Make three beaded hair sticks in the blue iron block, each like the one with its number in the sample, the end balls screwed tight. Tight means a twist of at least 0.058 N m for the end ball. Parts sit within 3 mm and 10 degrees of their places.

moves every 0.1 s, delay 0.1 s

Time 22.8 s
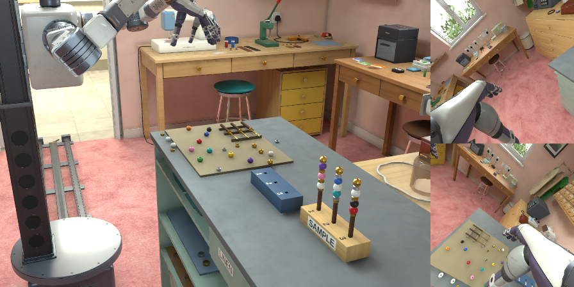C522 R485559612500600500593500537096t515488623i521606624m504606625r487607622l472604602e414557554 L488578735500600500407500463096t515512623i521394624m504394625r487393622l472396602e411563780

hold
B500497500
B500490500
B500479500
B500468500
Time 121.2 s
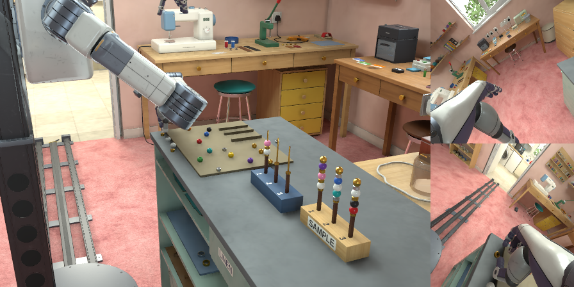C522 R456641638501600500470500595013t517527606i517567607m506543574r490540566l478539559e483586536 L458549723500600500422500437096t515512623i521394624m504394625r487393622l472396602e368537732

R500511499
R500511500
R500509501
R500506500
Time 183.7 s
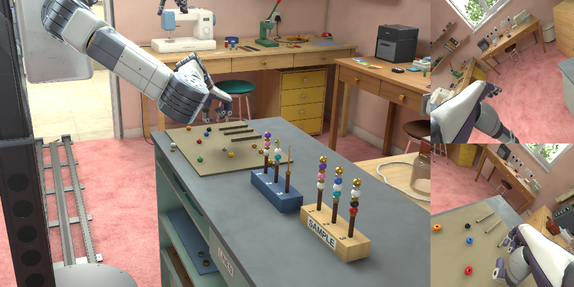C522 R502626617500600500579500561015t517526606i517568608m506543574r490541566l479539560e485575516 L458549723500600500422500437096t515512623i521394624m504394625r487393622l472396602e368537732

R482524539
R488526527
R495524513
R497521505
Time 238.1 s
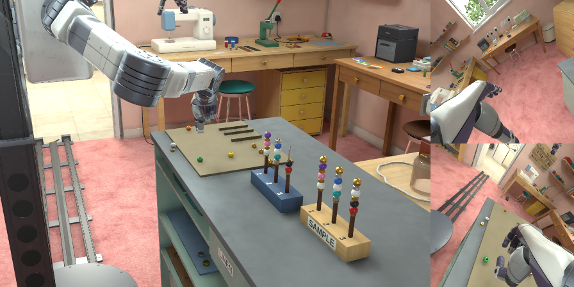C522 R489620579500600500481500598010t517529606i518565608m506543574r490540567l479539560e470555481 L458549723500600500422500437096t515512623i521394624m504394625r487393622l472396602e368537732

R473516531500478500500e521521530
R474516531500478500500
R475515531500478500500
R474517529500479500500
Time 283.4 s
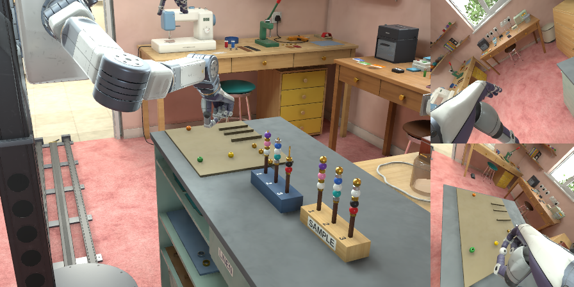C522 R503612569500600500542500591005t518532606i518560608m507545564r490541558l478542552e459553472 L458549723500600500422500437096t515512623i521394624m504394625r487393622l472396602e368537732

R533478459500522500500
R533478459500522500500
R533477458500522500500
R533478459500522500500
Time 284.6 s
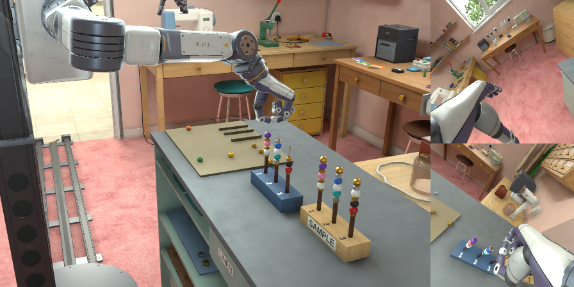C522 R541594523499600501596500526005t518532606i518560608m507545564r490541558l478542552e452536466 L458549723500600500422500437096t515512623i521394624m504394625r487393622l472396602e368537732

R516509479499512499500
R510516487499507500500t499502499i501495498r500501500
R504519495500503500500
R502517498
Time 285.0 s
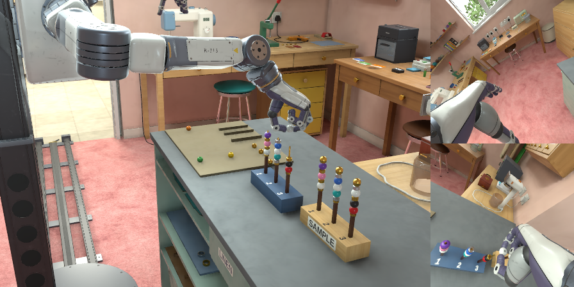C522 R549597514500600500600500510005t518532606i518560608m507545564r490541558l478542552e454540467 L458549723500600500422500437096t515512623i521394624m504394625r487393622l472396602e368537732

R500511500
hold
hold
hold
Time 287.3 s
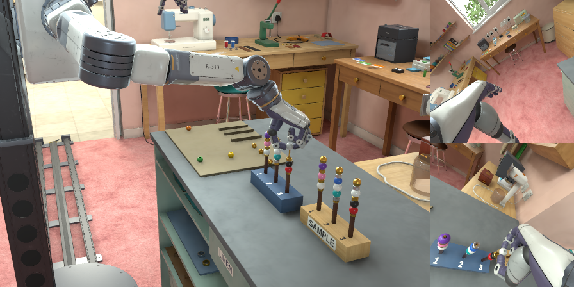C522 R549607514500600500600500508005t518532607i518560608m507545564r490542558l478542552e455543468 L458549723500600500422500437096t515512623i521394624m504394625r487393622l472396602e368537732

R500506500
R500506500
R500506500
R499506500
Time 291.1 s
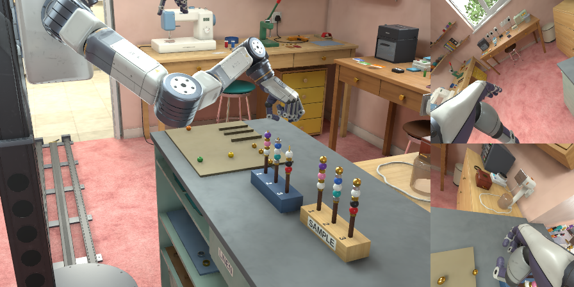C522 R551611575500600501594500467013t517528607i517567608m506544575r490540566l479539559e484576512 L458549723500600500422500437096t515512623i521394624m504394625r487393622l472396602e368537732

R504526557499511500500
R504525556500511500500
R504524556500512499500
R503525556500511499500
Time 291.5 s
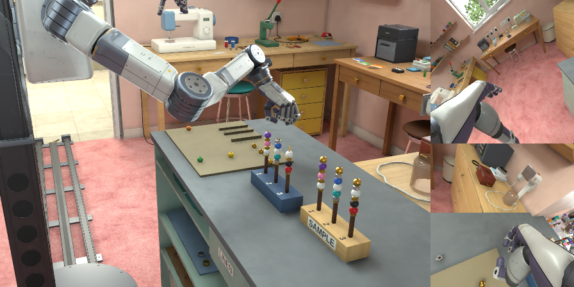C522 R552620596499600500588500453013t517528607i517567608m506544575r490540566l479539559e487580536 L458549723500600500422500437096t515512623i521394624m504394625r487393622l472396602e368537732

R503525553500511499500e498495567
R503526547500509500500e495491562
R503527535500507500500
R502528522500504500500
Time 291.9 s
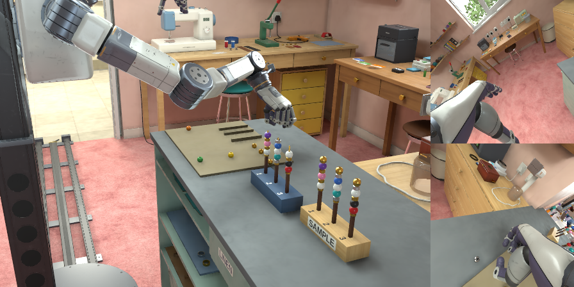C522 R553630616500600500581500441013t517528607i517567608m506544575r490540566l479539559e486579562 L458549723500600500422500437096t515512623i521394624m504394625r487393622l472396602e368537732

R501525511500503499500
R500520505
R500511501
hold
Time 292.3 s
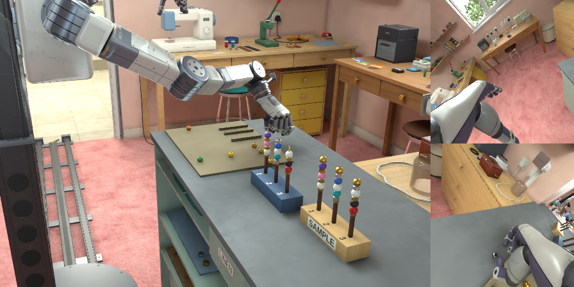C522 R553639622500600500578500437013t517528607i517567608m506544575r490540566l479539559e483578573 L458549723500600500422500437096t515512623i521394624m504394625r487393622l472396602e368537732

hold
hold
hold
R500505500
R500509500
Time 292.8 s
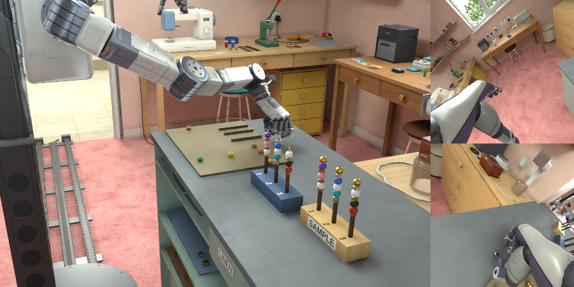C522 R553640622500600500578500437013t517528607i517567608m506544575r490540566l479539559e482578573 L458549723500600500422500437096t515512623i521394624m504394625r487393622l472396602e368537732

R499512500
R499512500
R500511500
R500510500
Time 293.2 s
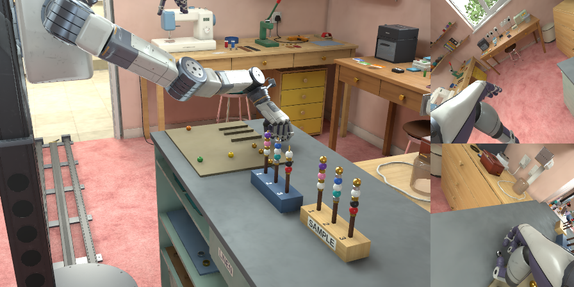C522 R553644622500600500578500437013t517528607i517567608m506544575r490540566l479539559e481579575 L458549723500600500422500437096t515512623i521394624m504394625r487393622l472396602e368537732

hold
R500503500
hold
Rt500505500i500495500
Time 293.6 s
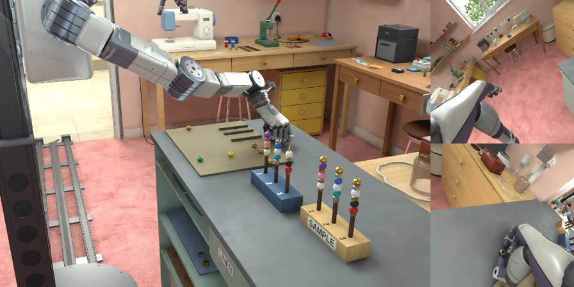C522 R553647622500600500578500437012t517528607i517567608m506544575r490540566l479539559e481579576 L458549723500600500422500437096t515512623i521394624m504394625r487393622l472396602e368537732

hold
hold
Ri500495500
hold
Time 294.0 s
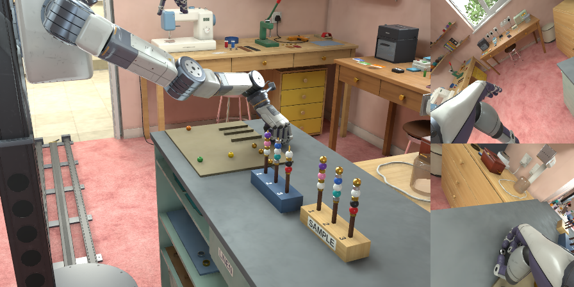C522 R553647622500600500578500437005t517532607i518562608m506544575r490540566l479539559e481579576 L458549723500600500422500437096t515512623i521394624m504394625r487393622l472396602e368537732

Rt500501500i500495500
Rt500502500i500495501
Rt500503500i500498500
Rt500500499i500499499m500500499r500500499
Rt501502498i501498498m500500497r500500497l500500498
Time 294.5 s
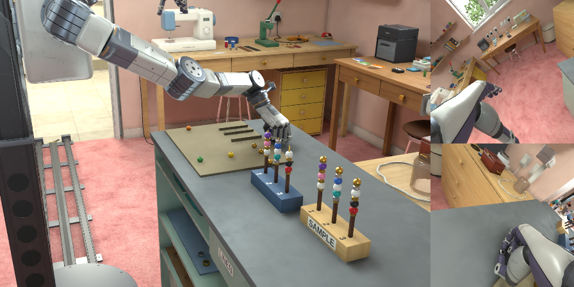C522 R553647622500600500578500437002t517533607i518558608m506544575r490540566l479539559e481579576 L458549723500600500422500437096t515512623i521394624m504394625r487393622l472396602e368537732

hold
Rt501504499i501496499m500500497r500500497l500500497
Rt500503499m500500497r500500497
Rm500500497r500500497l501501498
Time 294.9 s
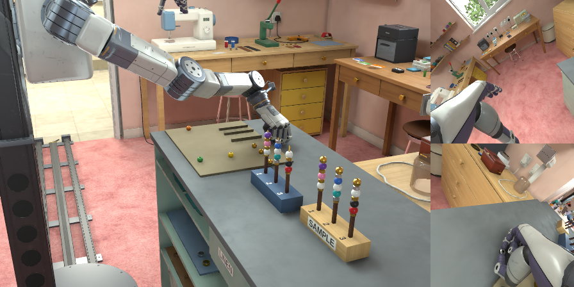C522 R553647622500600500578500437002t518534606i519558607m506544572r490540563l479539557e481579576 L458549723500600500422500437096t515512623i521394624m504394625r487393622l472396602e368537732

Rt500503499m500500497r500500497l501501498
R500500500m500500497r500500497l500501498
R500497500
R500491500m500500497r500501498l500501498
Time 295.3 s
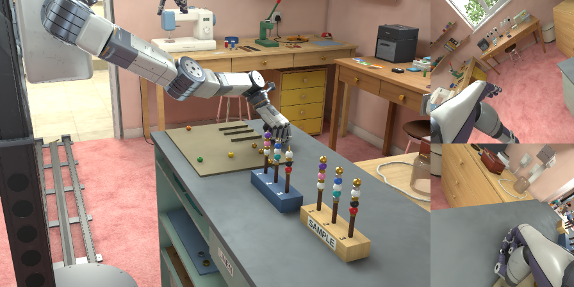C522 R553647622500600500578500437002t518534606i519558607m506544568r490540560l479540555e481579576 L458549723500600500422500437096t515512623i521394624m504394625r487393622l472396602e368537732

R500480499
R500471496500499500500
R499467482500496500500m500501499r499501499
R498468464500493500500e513508440
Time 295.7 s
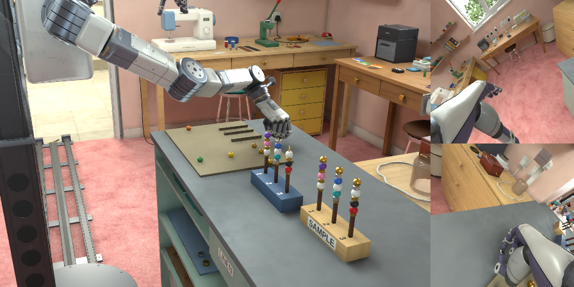C522 R553641622500600500578500438002t518534606i519558608m506544565r490541558l479541552e482579572 L458549723500600500422500437096t515512623i521394624m504394625r487393622l472396602e368537732

R497472449500490500500e511508426
R496476443500489501500
R496478440500488501500
R496478441500488501500
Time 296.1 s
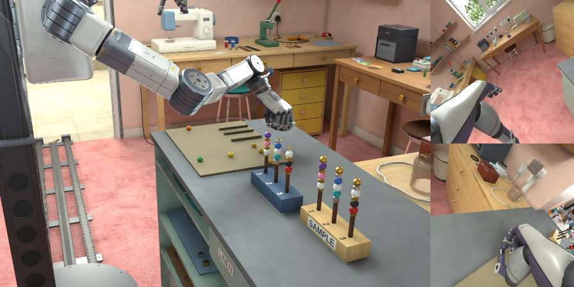C522 R553629606501600500585499447002t518534606i519558608m506545564r490541557l479541552e487582548 L458549723500600500422500437096t515512623i521394624m504394625r487393622l472396602e368537732

R496478441500488500500
R496478442500488500500
R496479441500488501500e488483435
R497477441500488501500e485478437
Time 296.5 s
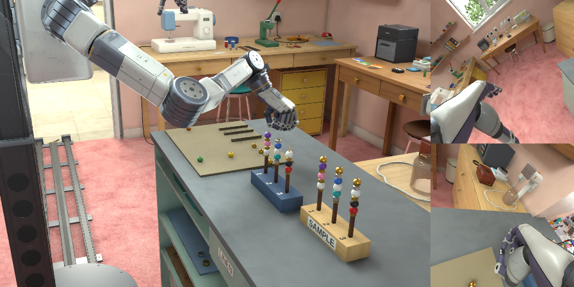C522 R552621584501600500592499461002t518534606i519558608m506545564r490541557l479541552e485581522 L458549723500600500422500437096t515512623i521394624m504394625r487393622l472396602e368537732

R497477442500488501500e482475440
R496477442500488500500
R496478441500488500500
R496478441500488500500
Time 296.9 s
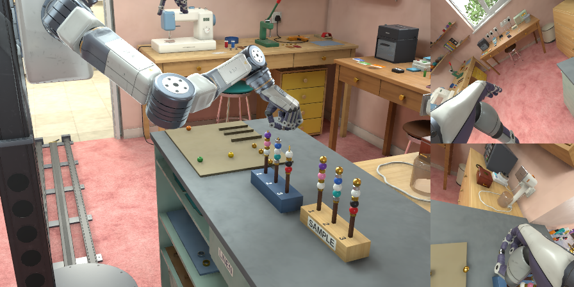C522 R551613562500600500597500476002t518534606i519558608m506545564r490541557l479541552e479572499 L458549723500600500422500437096t515512623i521394624m504394625r487393622l472396602e368537732

R497478441500489500500
R496478442500489500500
R496478442500488500500
R496478443500488500500
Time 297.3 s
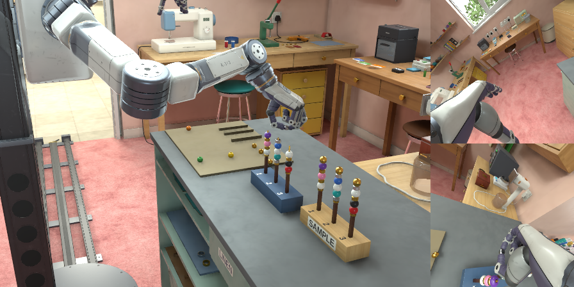C522 R550604539500600500600500490002t518534606i519557608m506545564r490541557l479541552e468559481 L458549723500600500422500437096t515512623i521394624m504394625r487393622l472396602e368537732

R497480447501489500500
R498484453501491500500
R498497467500494500500
R499508479500496500500
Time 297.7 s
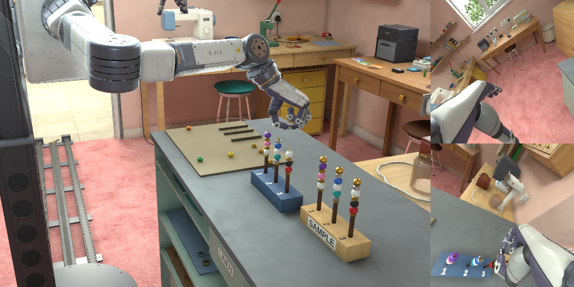C522 R549598521500600500600500504002t518534606i519557608m506545564r490541557l479541552e457544469 L458549723500600500422500437096t515512623i521394624m504394625r487393622l472396602e368537732

R499517491
R500516497
R500511500
hold
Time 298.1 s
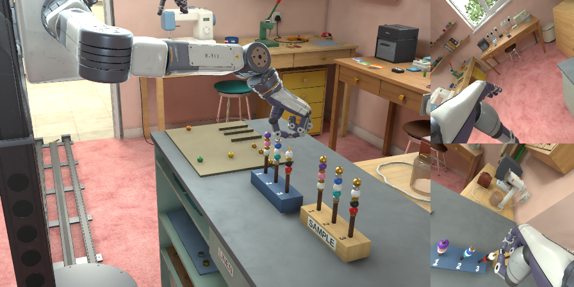C522 R549600514500600500600500509002t518534606i519557608m506545564r490541557l479541552e455540468 L458549723500600500422500437096t515512623i521394624m504394625r487393622l472396602e368537732

hold
R500500500
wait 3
R500501500
R500502500
R500504500
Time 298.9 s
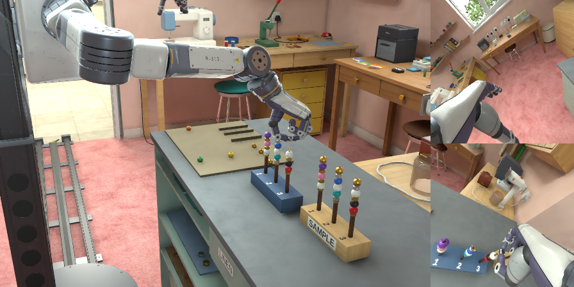C522 R549602514500600500600500509002t518534606i519557608m506545564r490541557l479541552e455541468 L458549723500600500422500437096t515512623i521394624m504394625r487393622l472396602e368537732

R500505500
R500506500
R500506500
R500505500
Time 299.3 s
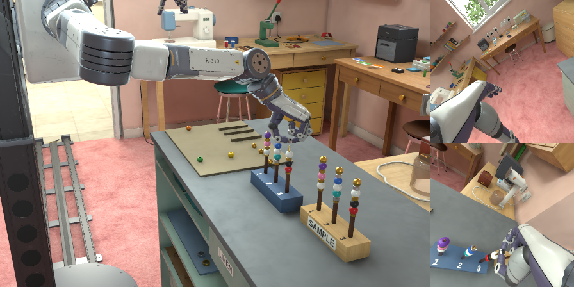C522 R549604514500600500600500509002t518534606i519557608m506545564r490541557l479541552e455542468 L458549723500600500422500437096t515512623i521394624m504394625r487393622l472396602e368537732

R500504500
R500503500
R500503500
R500503500
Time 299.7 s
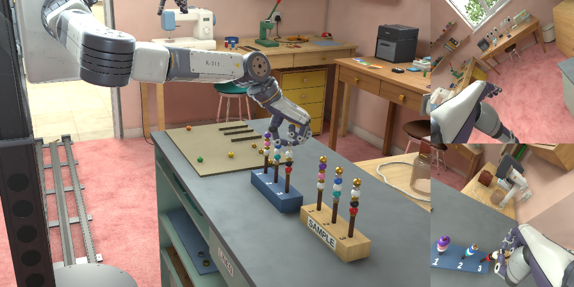C522 R549605514500600500600500509002t518534606i519557608m506545564r490541557l479541552e455542468 L458549723500600500422500437096t515512623i521394624m504394625r487393622l472396602e368537732

R500504499
R500505499
R500505499
R500505500
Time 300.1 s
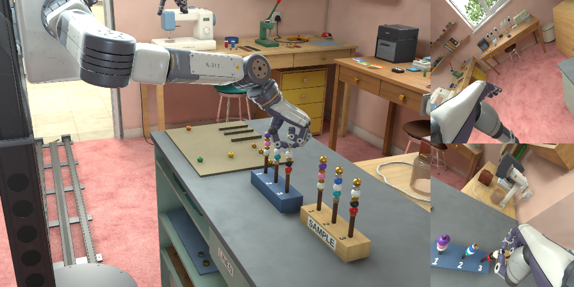C522 R549607514500600500600500509002t518534606i519557608m506545564r490541557l479541552e455542468 L458549723500600500422500437096t515512623i521394624m504394625r487393622l472396602e368537732

R500505500
R500504500t500502500i500498499
Rt500499500i500499500
Rt500498500i500502500
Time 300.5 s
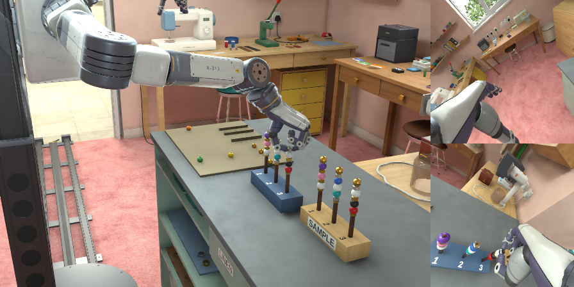C522 R549609514500600500600500509002t518534606i519558608m506545564r490541557l479541552e455543468 L458549723500600500422500437096t515512623i521394624m504394625r487393622l472396602e368537732

Rt500496500i500505500
R500500500t500493501i499509500m500499503r500500502l500500502
Rt500495500m500499505r500498503l500500503
Ri499504500m500500506r500499506
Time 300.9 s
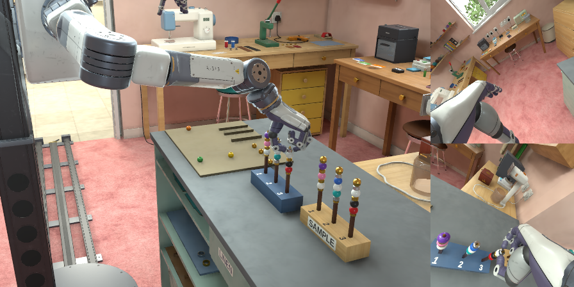C522 R549609514500600500600500509009t518529607i519563608m506545565r490541558l478541553e455543468 L458549723500600500422500437096t515512623i521394624m504394625r487393622l472396602e368537732

Rt500500499m500500506l500500503
Rm500500505r500500504l501498503
Rl501498503
Rr500500502l501498503
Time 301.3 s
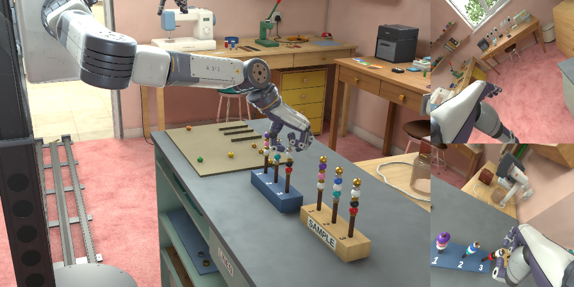C522 R549609514500600500600500509013t518527606i518567608m506544572r490540564l478541557e455543468 L458549723500600500422500437096t515512623i521394624m504394625r487393622l472396602e368537732

hold
Rl500500501
R500499500
R500495500
R500488500
R500477500
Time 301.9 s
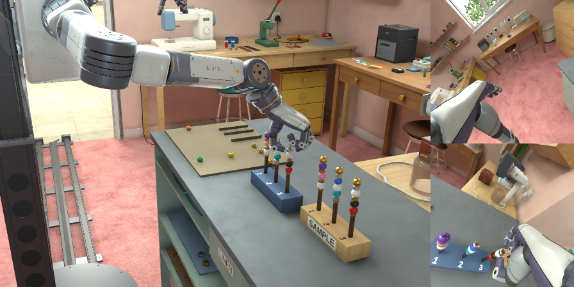C522 R549609514500600500600500509013t518527606i518567608m506544574r490540566l479539560e455543468 L458549723500600500422500437096t515512623i521394624m504394625r487393622l472396602e368537732

R500470500
R500472499
R500480500
R500489500
